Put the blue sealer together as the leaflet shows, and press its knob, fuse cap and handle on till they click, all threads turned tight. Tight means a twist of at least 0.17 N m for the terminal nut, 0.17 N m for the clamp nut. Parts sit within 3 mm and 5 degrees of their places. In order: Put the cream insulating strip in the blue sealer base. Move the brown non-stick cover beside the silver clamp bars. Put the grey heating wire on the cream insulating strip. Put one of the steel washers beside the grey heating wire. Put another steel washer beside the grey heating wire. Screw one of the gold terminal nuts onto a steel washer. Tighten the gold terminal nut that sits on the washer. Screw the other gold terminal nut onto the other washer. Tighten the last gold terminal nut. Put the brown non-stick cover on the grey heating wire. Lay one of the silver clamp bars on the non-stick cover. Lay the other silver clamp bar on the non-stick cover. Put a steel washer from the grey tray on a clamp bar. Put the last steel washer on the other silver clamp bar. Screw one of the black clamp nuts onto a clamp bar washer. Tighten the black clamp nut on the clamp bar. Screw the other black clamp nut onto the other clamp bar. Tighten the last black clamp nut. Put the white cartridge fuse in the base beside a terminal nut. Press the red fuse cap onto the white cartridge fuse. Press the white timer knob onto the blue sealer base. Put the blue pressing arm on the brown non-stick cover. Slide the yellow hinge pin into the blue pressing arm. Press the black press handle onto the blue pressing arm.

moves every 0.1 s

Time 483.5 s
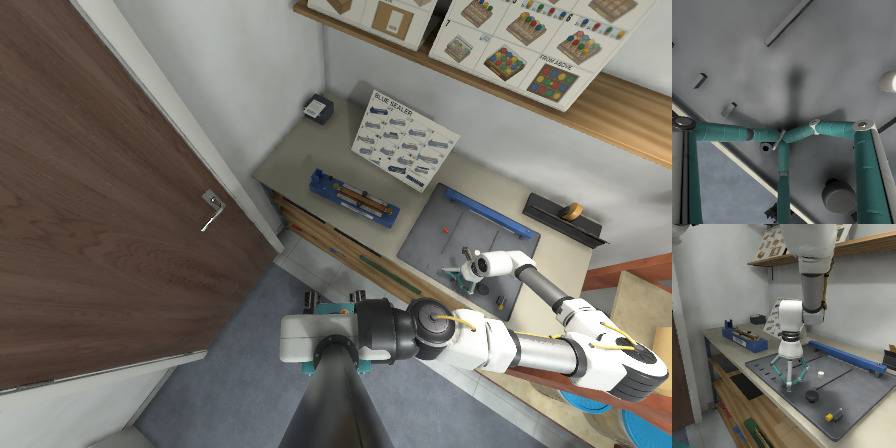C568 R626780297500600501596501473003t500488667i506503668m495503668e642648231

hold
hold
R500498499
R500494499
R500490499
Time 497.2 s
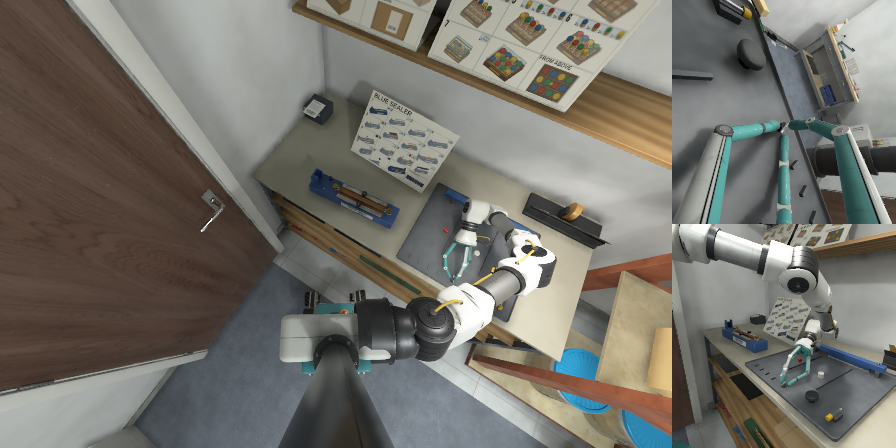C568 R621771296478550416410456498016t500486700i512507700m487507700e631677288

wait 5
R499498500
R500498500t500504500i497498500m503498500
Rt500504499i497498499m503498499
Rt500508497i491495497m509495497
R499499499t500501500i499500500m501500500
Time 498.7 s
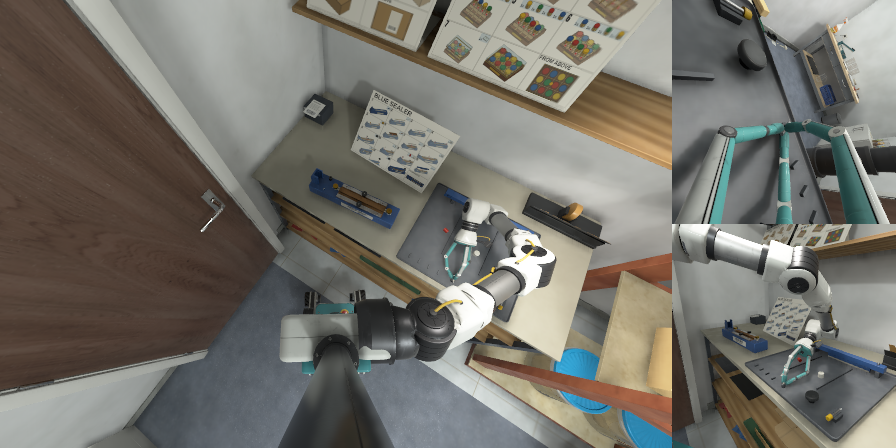C568 R621770296478550416410457498002t500493698i507504698m493504698e631677288

R499495501i489494496
R500491502
R500486503
R500483503
R500485503t500506498i492496497m509494496
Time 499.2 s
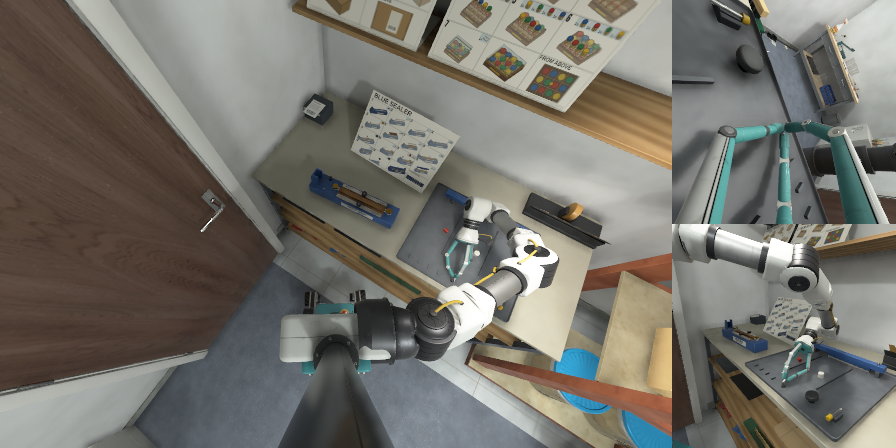C568 R622767298478550416410457498001t500494698i506504698m494504698e632675287

R499489502t500504499i494497498m507495497
R499493501
Ri493497497
Rm506495497
hold
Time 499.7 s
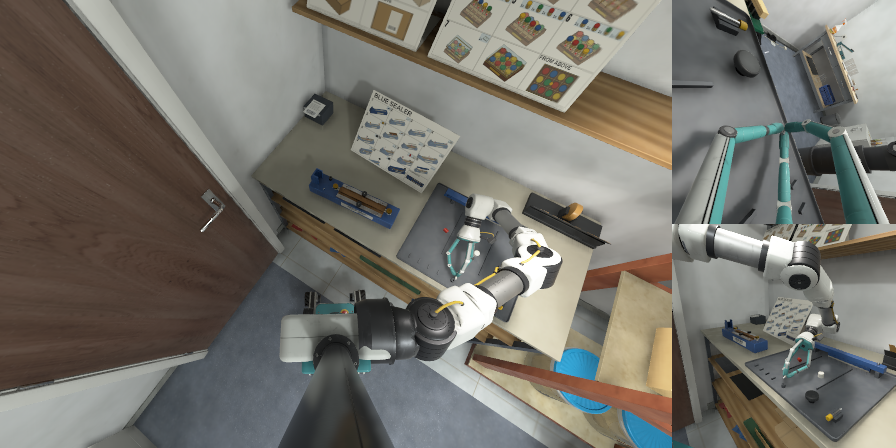C568 R622764298478550416410457498002t500493698i507504698m493504698e632674287

hold
R488495508502497502500
R476490517505494504500
R463486527508490507500
R456483532509488508500
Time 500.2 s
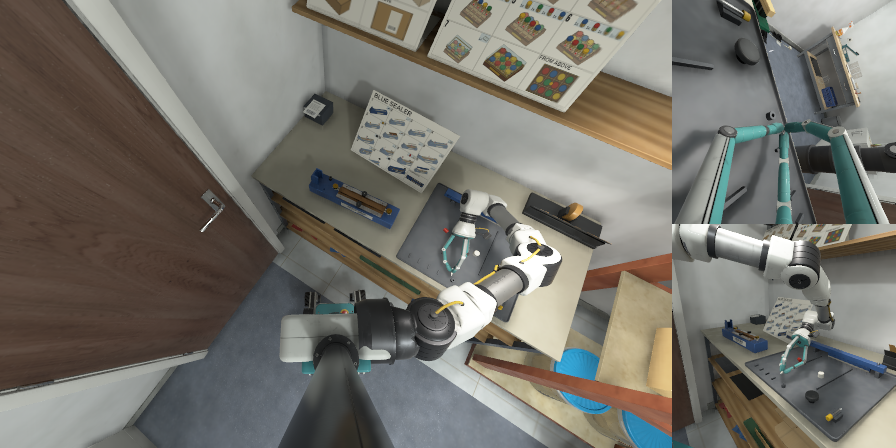C568 R616762304481553417412453490002t500493698i506504698m493504698e631673289

R453482535510488509500
R452481536510488510500
R452481536511488510500
R452481536511487510500
R452481536511487509500e485495526
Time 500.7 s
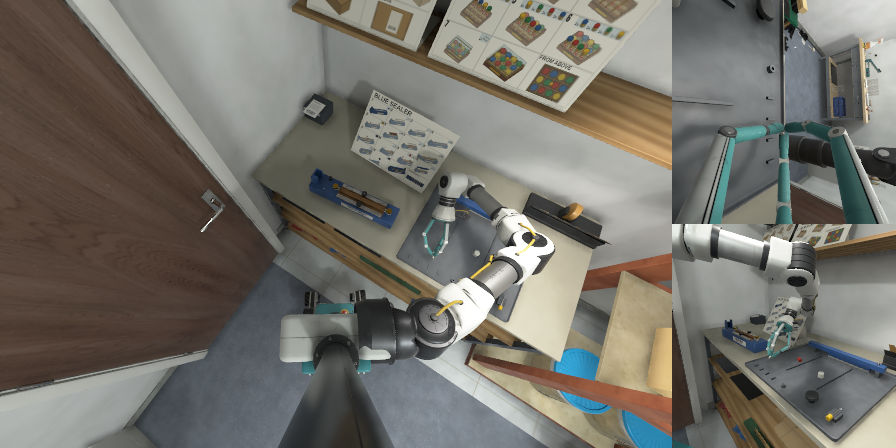C568 R596756320488563423424445467002t500493698i506504698m493504698e627672297

R452482536510487509500e483496527
R452482536510488510500e482496527
R452481536510488510500e481497526
R453481536511488510500e480496526
R452482536511487510500i494497498m507496497
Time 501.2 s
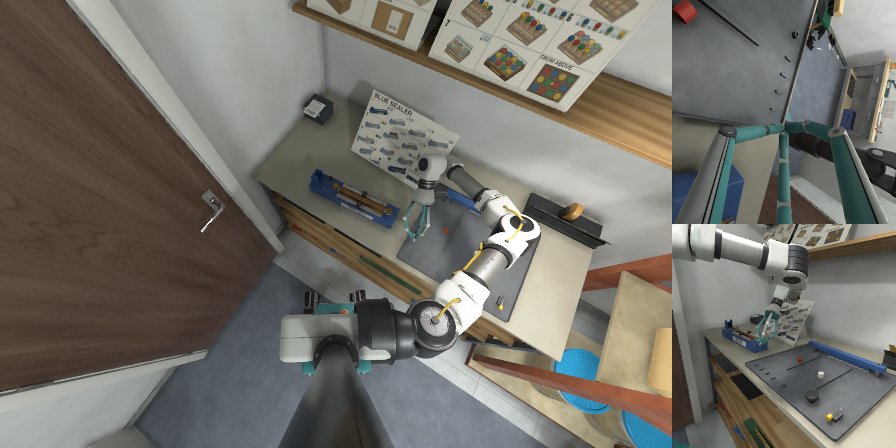C568 R577749336492573432440442445002t500493698i506504698m493504698e620670309

R452483536512488509500
R452484536512488509500
R452486536513489508500
R452489536514489508500
R452491535515489508500
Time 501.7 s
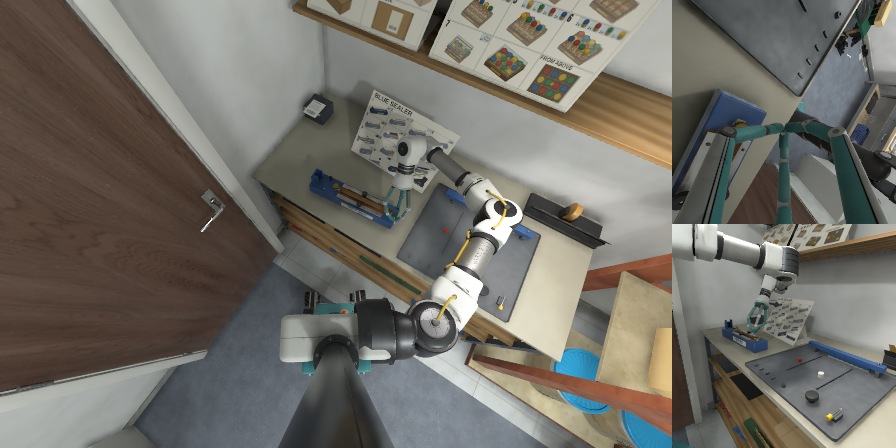C568 R559744352493582443457446427002t500493698i507504698m493504698e609668320

R452493535516490508500
R452494535516491507500
R452495536517492507500
R452497535517492507500
R453498535517492507500
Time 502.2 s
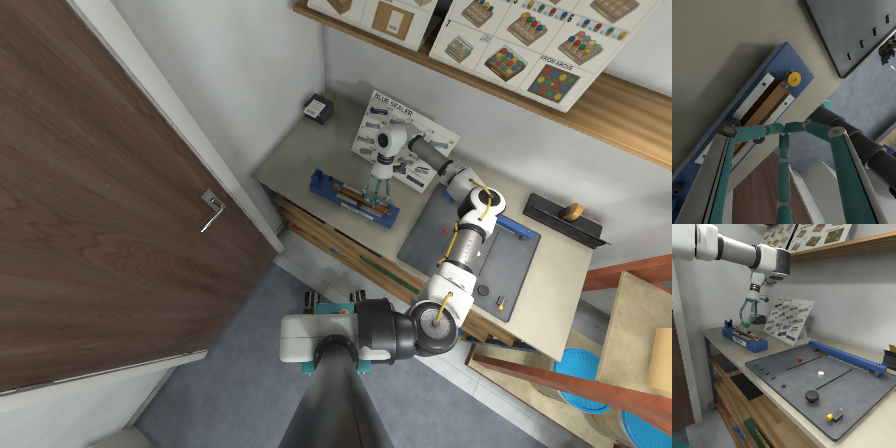C568 R538742369491592463474462411002t500493698i507504698m493504698e599667328

R453498535517492507500
R452498535518492507500
R452498535518492507500t500506498i493496497m508495497
R452499535518492507500
R453501535518493507500t500505498i493497497m507496497
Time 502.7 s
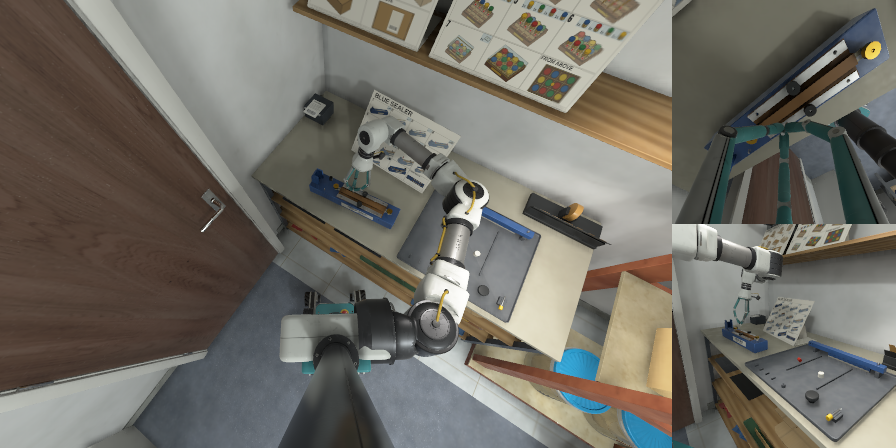C568 R516742388484598487490486402002t500493698i507504698m493504698e590667333

R453503535518494506500t500506498i492496497m508495497e479502509
R454504534518495506500t500507497i491495496m510494496
R457505532518496506500t500508497i489494495m511493495
R466508524515497505500
R476510516510498503500
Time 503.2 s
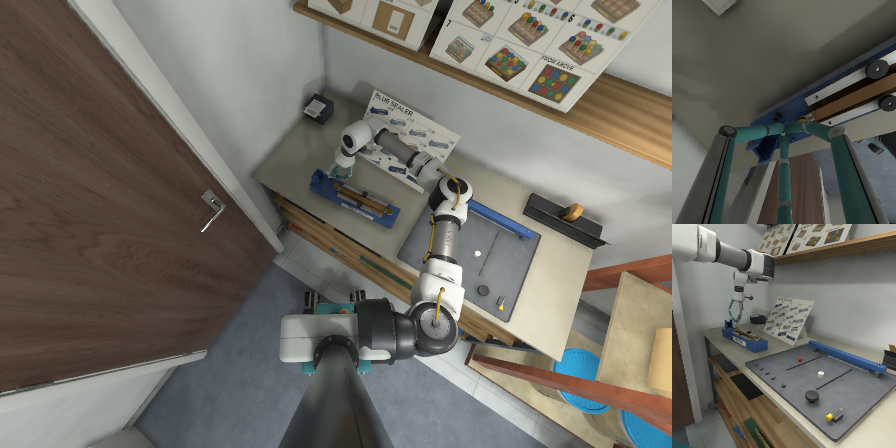C569 R497745404475596510498510401001t500494698i506504698m493504698e581668337

R487510508506499502500t500505498i492496497m509494496
R494507504t500504499i494497498m507495497
R498504500
hold
hold
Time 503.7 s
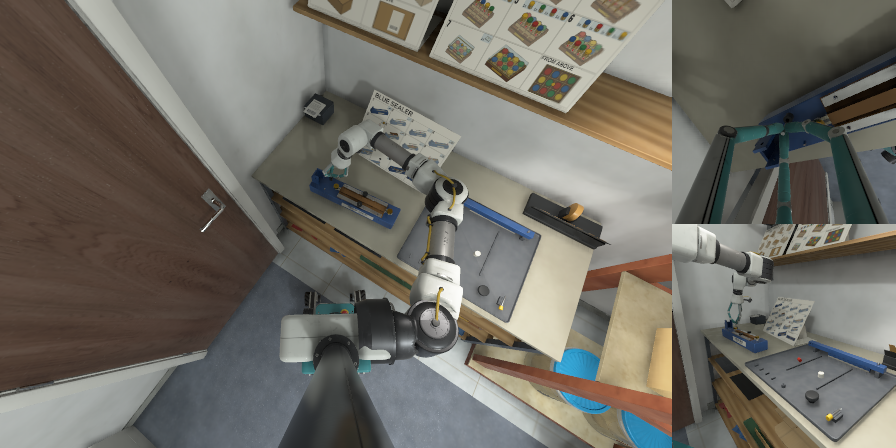C569 R494748407474595515499515401002t500493698i507504698m493504698e579670337

hold
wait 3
R499500500500500499500
R499502501500500498500
R499503501499500497500
R499502501
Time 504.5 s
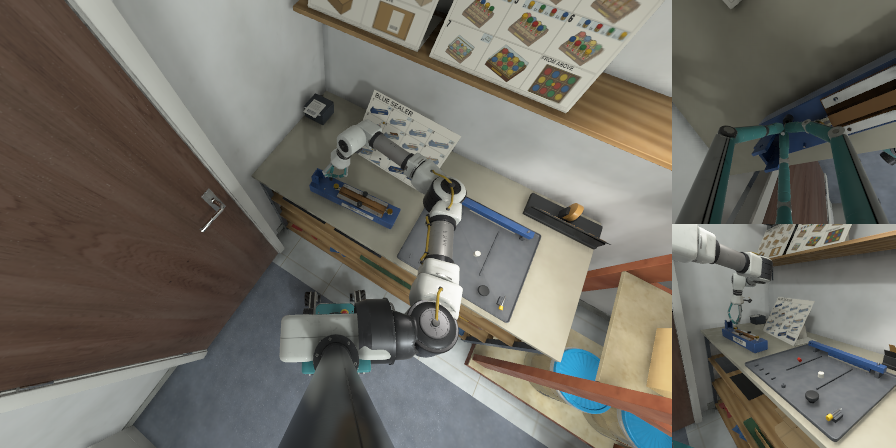C569 R494749407476596514499514401002t500493698i507504698m493504698e578670338

hold
hold
R499499499
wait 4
R499500499
R498501499
R498502499
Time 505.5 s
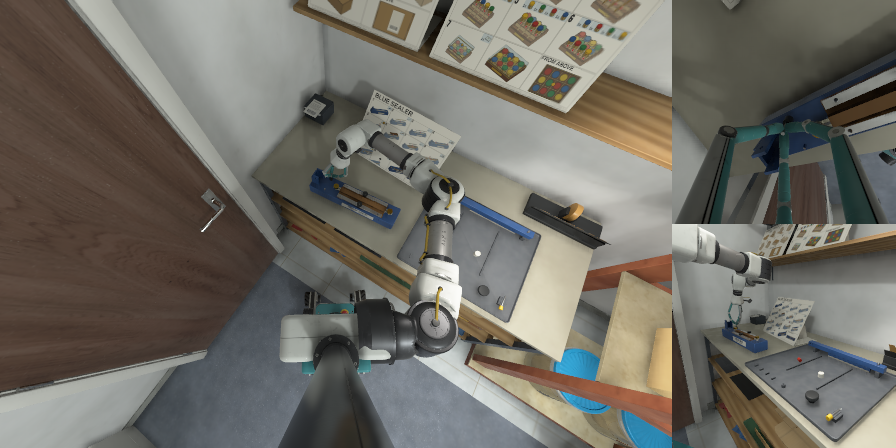C569 R494750408476596514499514401002t500493698i507504698m493504698e577671338

R499502498
R499502498
R499502498
R499502499
hold
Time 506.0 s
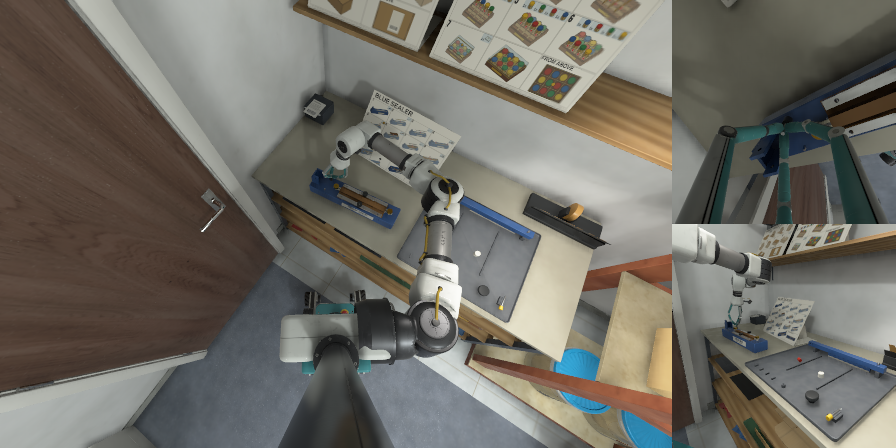C569 R494751408476596514499514401002t500493698i507504698m493504698e577671338

hold
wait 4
R499500499
R500501499i493497497m506495497
R500502499
R500502499
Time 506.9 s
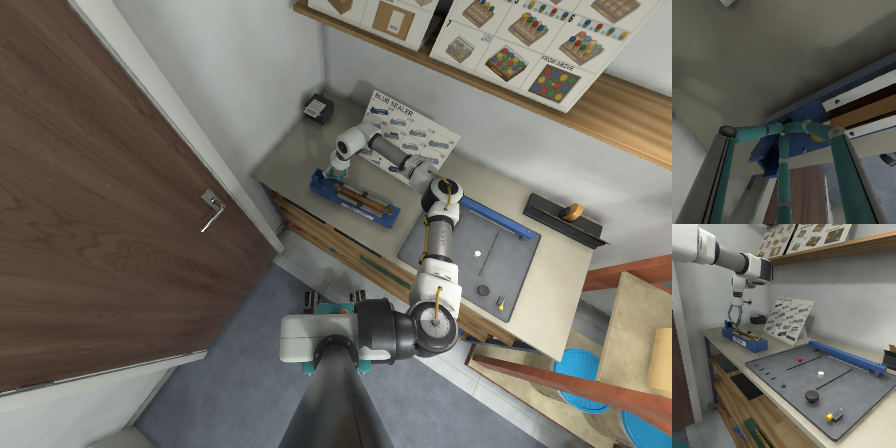C569 R494752408476596514499514401002t500493698i506504698m493504698e577672338

hold
hold
hold
Rt500504499i495498498m505497498
Rt500501499i498499499m502499499
Rt500499500i501500500m499500500
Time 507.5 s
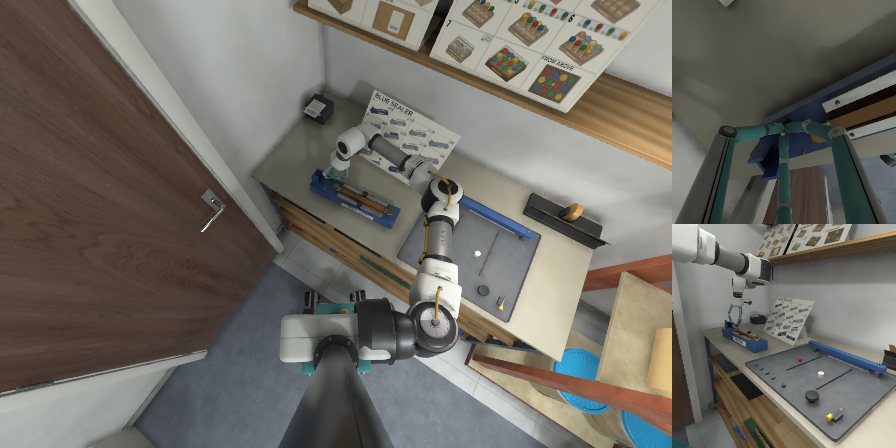C569 R494753408476596514499514401003t500492698i507504698m492504698e577672338

Ri501501500m499500500
Rt500498500i502501500m498501500
Rt500497500i502501500m498501500
Rt500497500i502501500m498501500
Rt500497500i503501500m498501500
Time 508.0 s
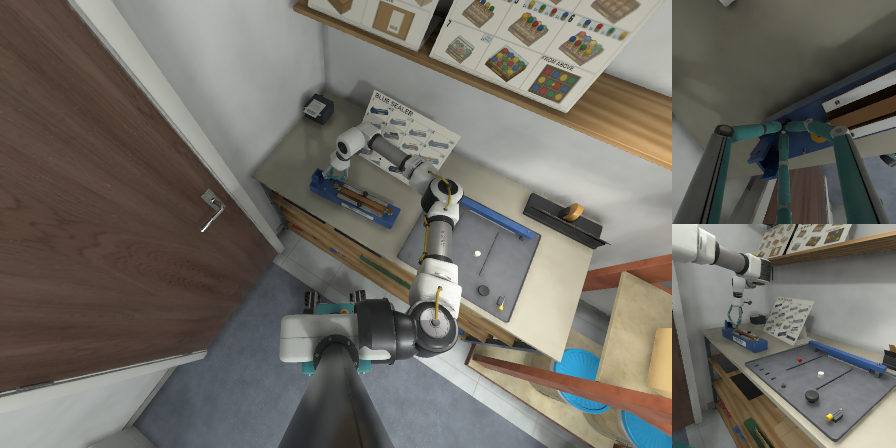C569 R494753408476596514499514401011t500488699i510506698m489506699e577672338

R499498499t500497501i503501501m498501501
R499491499i502501501m498501501
R499484499t500498501i502501501
R499480499
R499482498
R499486499
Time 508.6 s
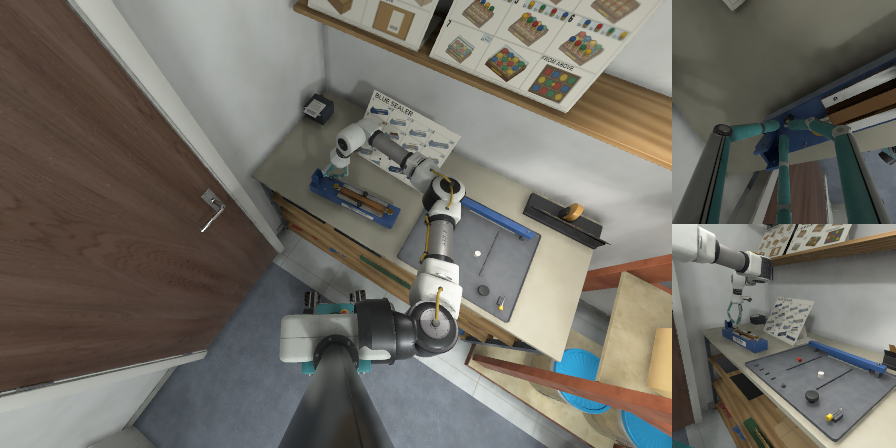C569 R494747408476596514499514401016t500485700i513507699m488507699e577669338

R499490499
hold
hold
hold
R510495494500498499500t500498500i502502500m498502500
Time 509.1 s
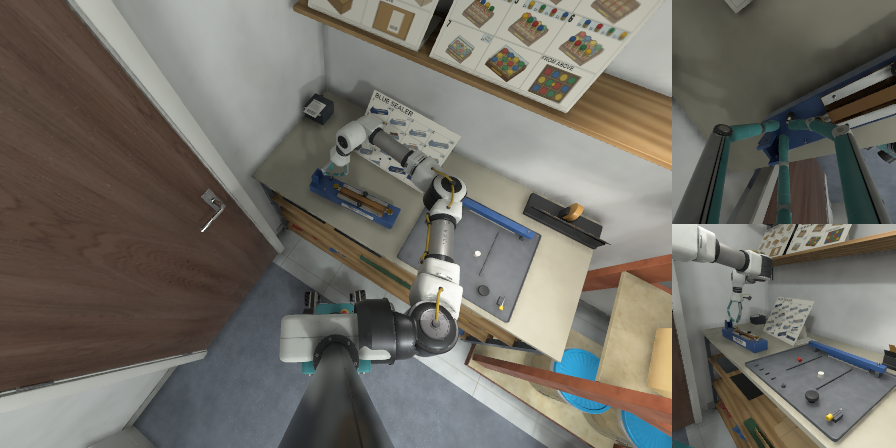C569 R494745408476596514499514401016t500485700i513507699m488507699e578668338

R522491489500496498500t500495500i505503500m495503500
R541494480500494497500t500495500
R555500474500492496500
R566507469500490496500
R569509468499489496500
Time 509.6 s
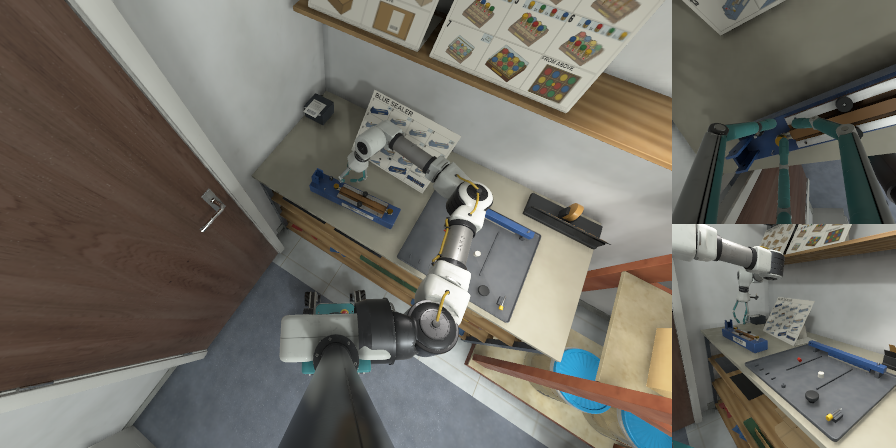C569 R515745398479597512511515402027t500480700i518510699m483510700e594667331

R569509467499489496500
R568508468499490495500
R567508468499490495500
R568508468499490495500e543494461
R568509467499489495500
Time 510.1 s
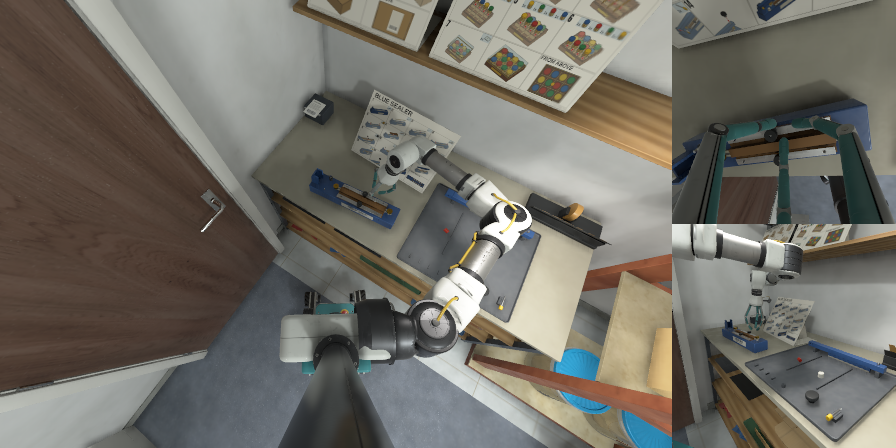C568 R545749385484598509527513404027t500480700i518510699m483510700e615667315

R568508467499489495500
R568509467499489495500
R568509468499490495500
R568510468499490495500
R568510468498490495500
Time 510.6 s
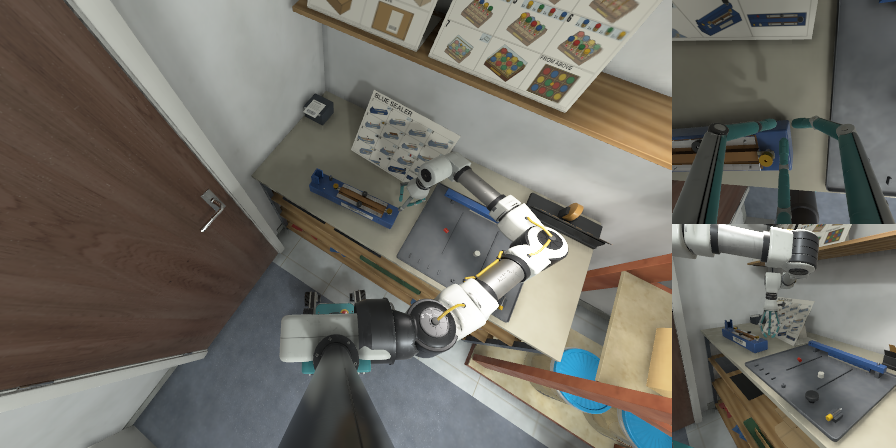C568 R575754371490599506542510410027t500480700i518510699m483510700e630664296

R568510468498490495500
R568510468498490495500
R568511468498490495500
R567512468498490495500
R564511470498490495500
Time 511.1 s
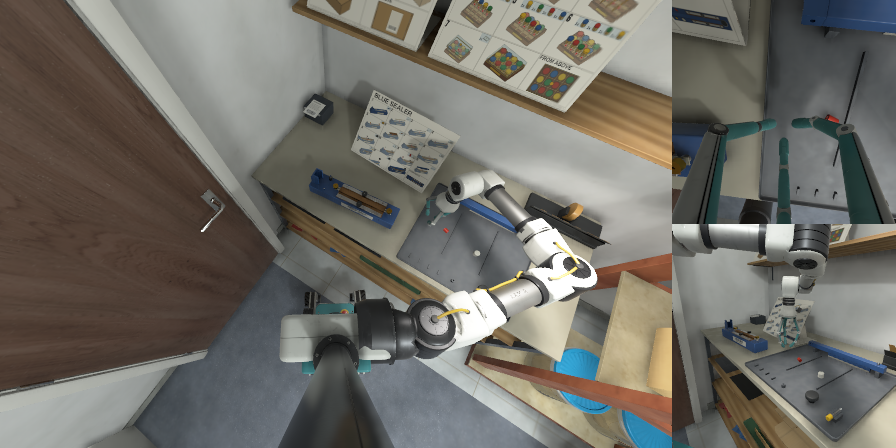C568 R605760357496600502556504417027t500480700i518510699m483510700e638662278

R558510472499491495500
R544511479499494496500
R528513485499496497500
R513512493
R505509497
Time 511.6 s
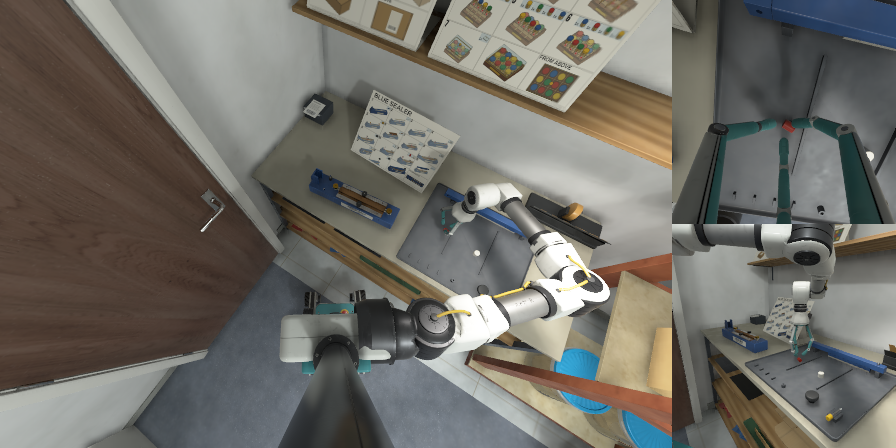C568 R620765350500600500562500422027t500480700i518510699m483510700e640660269

hold
hold
hold
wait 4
R498505500500502501500
R498511501500504501500
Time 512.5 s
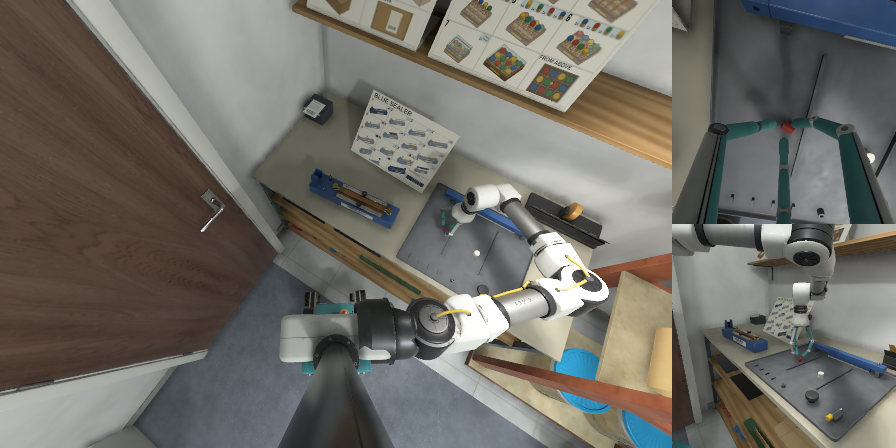C568 R620766350500600500562500421027t500480700i518510699m483510700e640661269

R498514500
R499512500
R499508499
R499505499
hold
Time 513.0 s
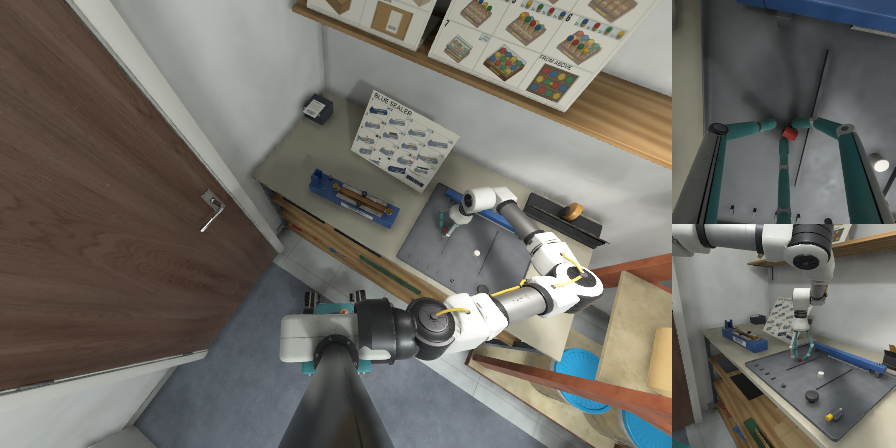C568 R620771351499600500559500420027t500480700i518510699m483510700e639662271

hold
Rt500503500i498499500m502499500
Rt500506500i496498500m504498500
hold
Rt500504500i496498500m505497500
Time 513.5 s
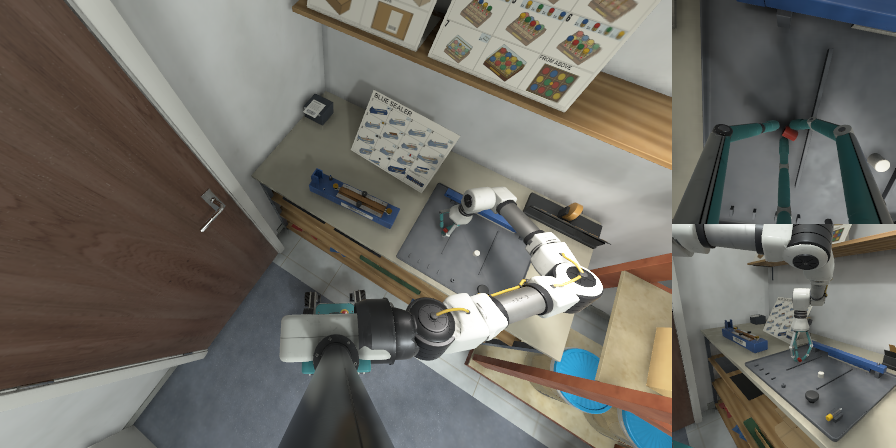C568 R620772351499600500559500420021t500485700i514508699m484509700e640662271

Ri500499500m501499500
Rt500505498i495497498m507496498
Rt500509497i489494496m512493496
R499496499
R499493499
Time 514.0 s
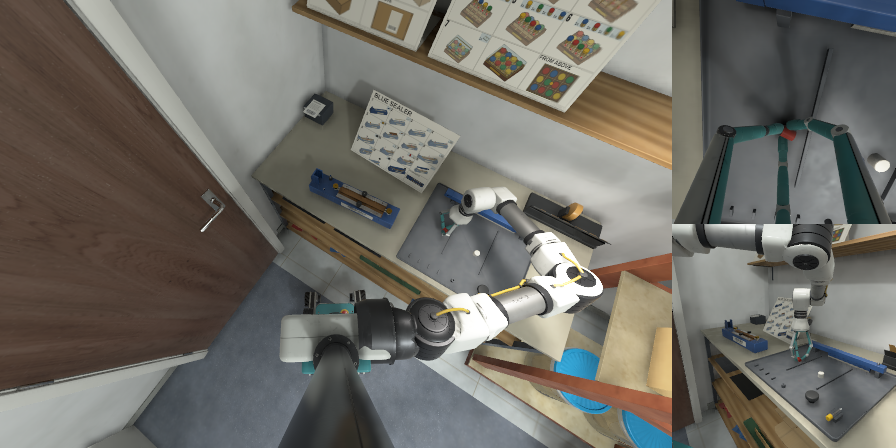C568 R620772351500600500559500420009t500493697i511504698m487505699e640662271

R499492499m509497497
Rt500501500i493498498m508499498
Ri494499498m507500498
Rt500499500
Ri495500499m505501499
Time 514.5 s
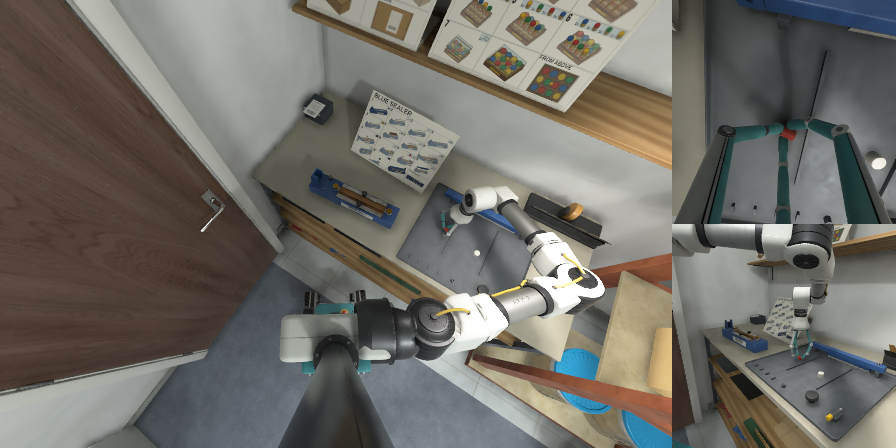C568 R620770351500600500559500420010t500493698i512504698m487506699e640662271

Rt500498500i496500499m504501499
R496499501t500501500i493499498m507498498
R492499504t500503499i491497497m509496497
R490500506t500504499m509495497
R490502506m509496497e497502511
